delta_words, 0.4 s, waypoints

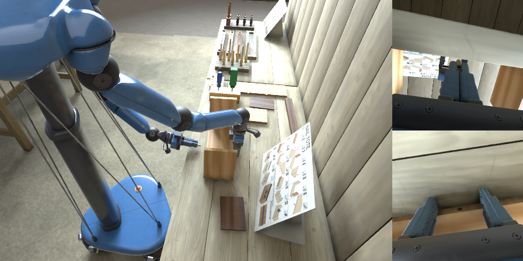R 202 978 875, 0 100 0, -12 0 -99, 70. L -10 964 899, 97 21 -10, 10 -1 99, 6. Base. Camera 993, 0 69 72, 100 1 0

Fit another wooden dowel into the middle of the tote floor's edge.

R left 1 away 1 tipaway 0 L right 25 down 10 near 4 tipnear 1 tipright 4 close 6 B500500500
